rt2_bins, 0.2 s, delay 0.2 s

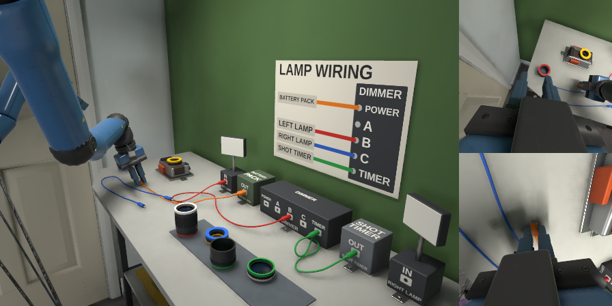R 505 44 19, 24 -9 -97, 93 -25 26, 14. L 483 317 276, 70 -14 -70, -20 -98 0, 30. Base. Camera -183 -865 448, 77 57 -29, 59 -81 -2

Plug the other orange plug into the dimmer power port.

0 131 126 126 148 148 132 218 128 128 128 128 128 128 173 128 128 128
